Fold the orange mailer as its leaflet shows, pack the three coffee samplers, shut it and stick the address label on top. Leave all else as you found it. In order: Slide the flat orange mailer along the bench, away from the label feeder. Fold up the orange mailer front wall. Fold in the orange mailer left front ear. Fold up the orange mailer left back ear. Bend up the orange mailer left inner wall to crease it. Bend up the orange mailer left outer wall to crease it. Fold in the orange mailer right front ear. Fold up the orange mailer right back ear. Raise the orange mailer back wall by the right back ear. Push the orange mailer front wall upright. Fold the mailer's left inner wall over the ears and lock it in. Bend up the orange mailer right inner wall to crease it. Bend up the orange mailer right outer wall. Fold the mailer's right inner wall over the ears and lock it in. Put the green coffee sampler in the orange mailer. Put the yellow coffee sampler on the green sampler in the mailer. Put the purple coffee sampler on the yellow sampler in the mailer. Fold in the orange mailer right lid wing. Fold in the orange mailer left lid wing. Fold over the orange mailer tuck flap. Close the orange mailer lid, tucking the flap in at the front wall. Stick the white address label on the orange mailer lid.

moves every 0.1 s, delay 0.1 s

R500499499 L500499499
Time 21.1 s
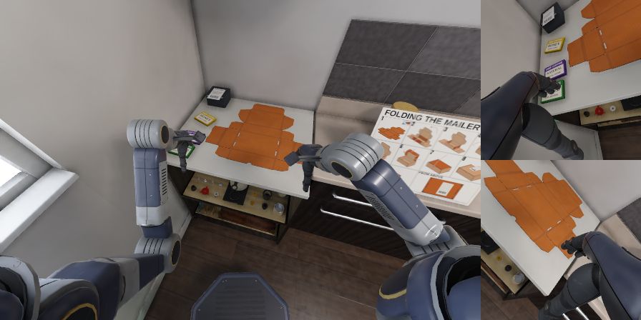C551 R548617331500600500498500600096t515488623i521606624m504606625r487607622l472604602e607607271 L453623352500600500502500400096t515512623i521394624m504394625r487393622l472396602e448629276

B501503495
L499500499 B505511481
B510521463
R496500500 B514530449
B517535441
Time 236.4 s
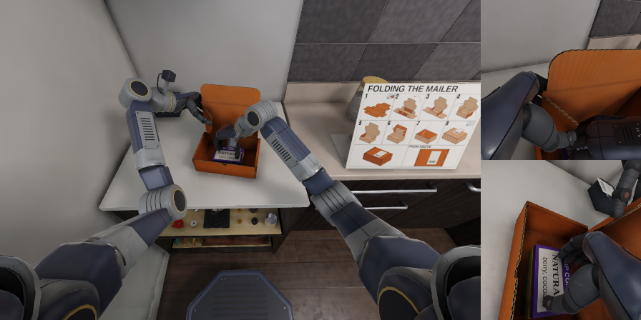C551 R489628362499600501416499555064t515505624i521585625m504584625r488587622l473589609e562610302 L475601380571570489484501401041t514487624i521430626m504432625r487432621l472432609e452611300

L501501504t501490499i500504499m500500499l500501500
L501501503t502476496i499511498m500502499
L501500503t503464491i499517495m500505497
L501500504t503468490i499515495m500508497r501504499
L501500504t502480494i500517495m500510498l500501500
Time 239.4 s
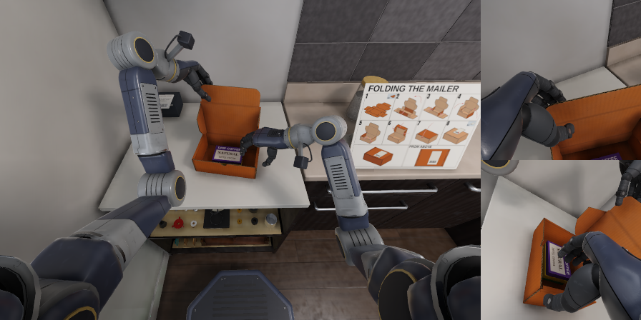C551 R514614342470595511413468537064t515507625i521587625m504586626r488587622l473589609e576624279 L476579381545589511498513401031t515476625i521431625m504430625r488431622l472428609e453601306

R532513513505492513500 L504495500507493515500
R522517529505492513500 L504495500507493515500
R511518529504494510500 L505496500508493515500
R501519515502497504500 L506498499507493515500
R497517503 L506499498507493514500
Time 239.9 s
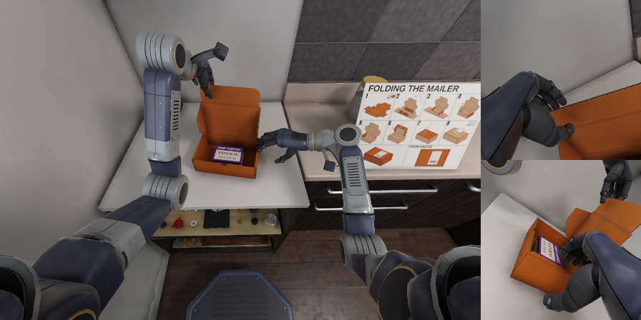C551 R525622351449585513418447522064t515507625i521587625m504586626r488587622l473589609e577627274 L477577381515595529505528404031t515476625i521431625m504430625r488431622l472428609e454602305

R498513498 L506500497508493514500
R499509498 L506501498506494513500
R499509499 L504501499504496510500
R499510500m500498500 L501501499503497506500
R498509500i500499500 L500501500
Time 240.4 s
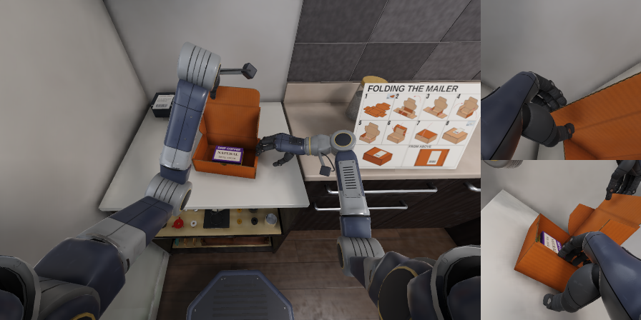C551 R525627352448584514419446522066t515507625i521588625m504590625r488587622l473589609e575628273 L479577382490591539508540409031t515476625i521431625m504430625r488431622l472428609e456604304

Rm500495501
Ri500497500m500494501
Ri500496500m499493501
Rm499492501
L498500499
Ri500496501m499491501 L497500499
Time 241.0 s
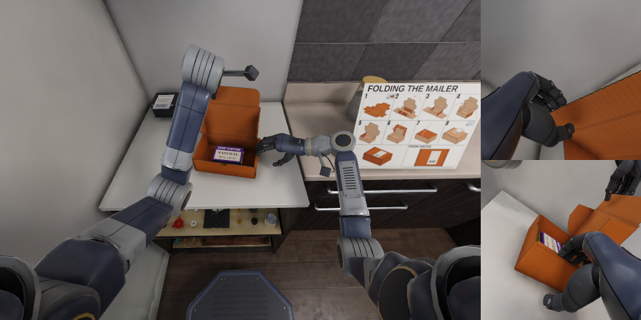C551 R525627352447583515419445521066t515507625i521588625m504590625r488587622l473589609e575628273 L479577382489591540508541409031t515476625i521431625m504430625r488431622l472428609e456604304

Ri500496501
Ri500496501m500490502
Ri500496500m500490501
Ri500496500m500490501
Rm499489501 Lt500496500i500502500m500503500r500504500l500503500
Ri500496500m499489500 Lt500494500i500504500m500504500r500506500l500505500
R498509499 Lm500504500l500505500
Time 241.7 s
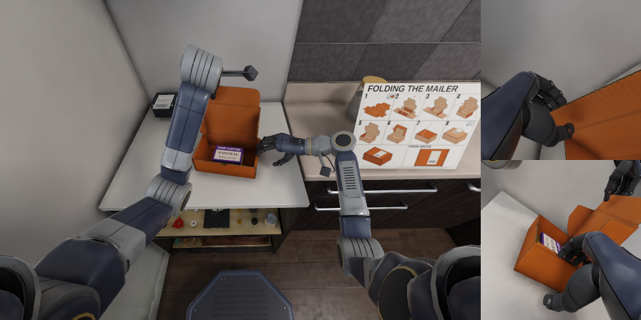C551 R525627353446583515420444521065t515507625i521586626m504588626r488587622l473589609e575628273 L479577382489591540508541409030t515476625i521431625m504431625r488431622l472428609e456604304

Rm500489500 Lt500495500i500504500m500504500r500506500l500505500
Rm500488500 Lt500495500i500504500m500504500r500506500l500505500
Lt500495500i500504500m500504500r500506500l500505500
Lt499495500i500504500m500505500r500506499l500505500
Lt500500499i500504500m500505500r500501499l500505500
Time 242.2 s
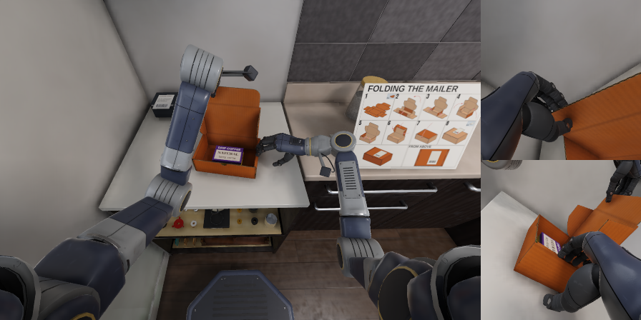C551 R525627352446583515420444521065t515507625i521586626m504588625r488587622l473589609e575628273 L479577382489591540508541409015t515468625i521437625m504438625r488440622l472437609e456604304

Rm500487500 Lt500500499i500504500m500505500l500505500
Li500504500m500505500l500506500
Ri501497499m500487499 L499501498501500500500i500504500m500505500l500506500
Rm500486499 L497504485506500501500i500505500m500505500
L495508471512500501500i500505500m500504500
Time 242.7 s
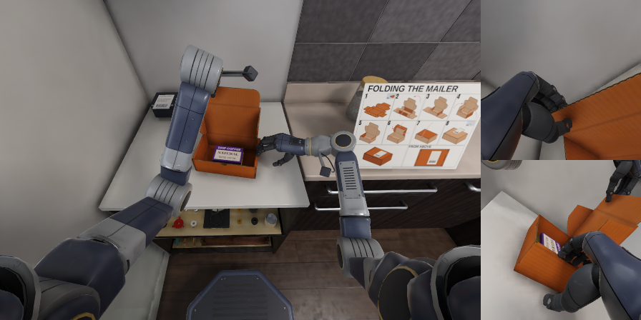C551 R525627352446583515420444521064t515507625i521586625m504588625r488587622l473589609e575628273 L479577382489591540508541409008t515468624i521443625m504445625r487440622l472445609e456605304

Ri500498500 L496510474515500501500i500505500m500501500
Ri500499501 L498510487516500502500t501488497i500505498m500503498r500501500l500502500
Rm501485499 L500510496517500502500t503474490i499511494m501507496r500503499
L500511499517500501500t505465482i499516490m501511493r501506498
R499509500i500499500 L500513501517500501500t505469484m501513493r501508497
